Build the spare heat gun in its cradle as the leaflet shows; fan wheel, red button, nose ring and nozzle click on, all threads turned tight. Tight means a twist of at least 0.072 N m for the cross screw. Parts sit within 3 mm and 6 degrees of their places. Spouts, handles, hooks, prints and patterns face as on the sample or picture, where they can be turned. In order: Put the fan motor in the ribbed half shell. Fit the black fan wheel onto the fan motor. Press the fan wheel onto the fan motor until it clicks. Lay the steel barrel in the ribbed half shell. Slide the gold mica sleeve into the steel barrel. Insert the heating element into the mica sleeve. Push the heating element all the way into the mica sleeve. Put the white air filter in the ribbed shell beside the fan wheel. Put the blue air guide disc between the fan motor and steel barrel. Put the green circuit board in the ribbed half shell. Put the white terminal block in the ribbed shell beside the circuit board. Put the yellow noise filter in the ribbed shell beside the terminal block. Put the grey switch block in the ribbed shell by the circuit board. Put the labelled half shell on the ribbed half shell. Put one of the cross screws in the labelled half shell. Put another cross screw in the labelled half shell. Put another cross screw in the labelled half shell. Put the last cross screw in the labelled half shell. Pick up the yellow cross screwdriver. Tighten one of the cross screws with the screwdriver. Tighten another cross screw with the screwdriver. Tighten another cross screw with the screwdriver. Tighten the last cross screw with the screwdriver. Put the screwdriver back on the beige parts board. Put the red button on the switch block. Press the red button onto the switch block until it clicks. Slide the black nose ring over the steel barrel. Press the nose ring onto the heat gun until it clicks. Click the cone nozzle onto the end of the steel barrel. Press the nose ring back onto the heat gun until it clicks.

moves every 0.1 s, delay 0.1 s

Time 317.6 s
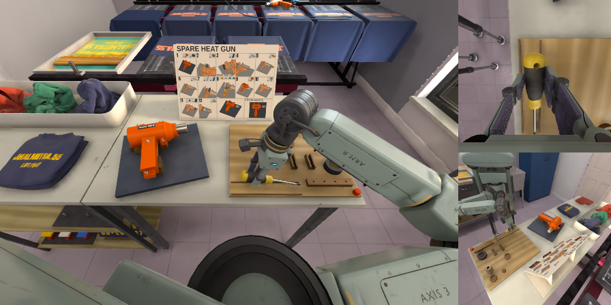C550 R522614324475597500501500600033e596576261 E520550

R521478504500500521500
R521480502500500519500
R521481501500500518500
R519485500500500515500
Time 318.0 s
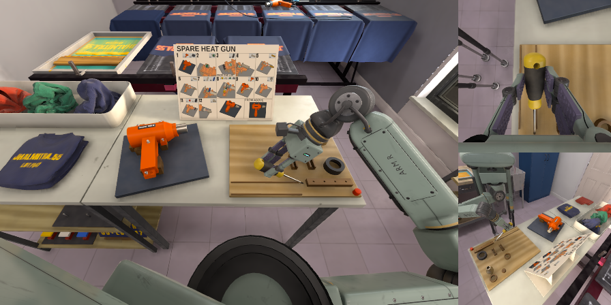C550 R531605326446584501502500600033e596588249 E520550

R515488500500500510500
R512491500500500505500
R510493500
R510493500500500497500
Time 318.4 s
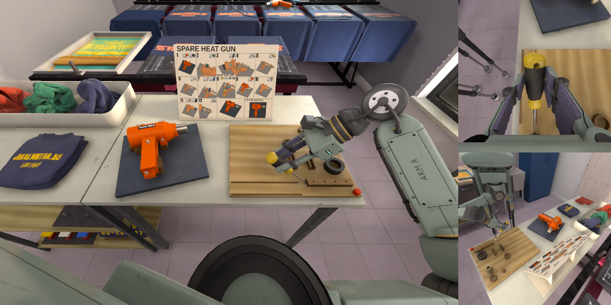C550 R537600325435576501501500600033e596594246 E520550

R513490500500500493500
R514489500500500490500e504469498
R515488500500500488500e503458497
R515489501500500487500e502461498
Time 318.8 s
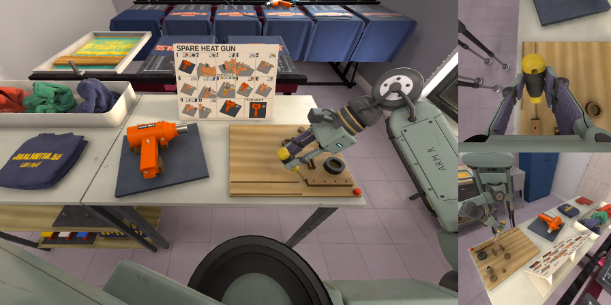C550 R543595325444583501502500600033e597586246 E520550

R516490502500500486500e500460496
R516492501500500486500e498459494
R517491501500500486500e496461496
R517491501500500485500e494462497
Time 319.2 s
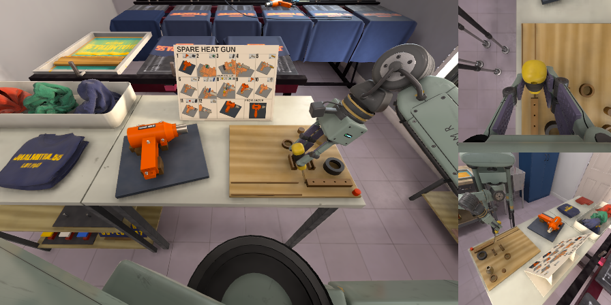C550 R550592326462592501501500600032e597569244 E520550

R516493501500500485500e492462495
R516494501500500486500e492467496
R516495500500500486500e494477499
R516496500500500486500e495483501
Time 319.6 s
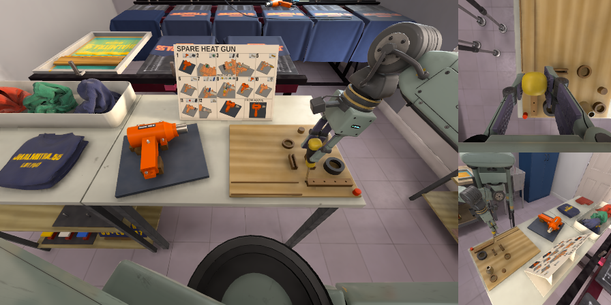C550 R557589326482598501501500600032e594553242 E520550

R515497501500500487500e495485501
R511498501500500491500
R507498501500500494500
hold
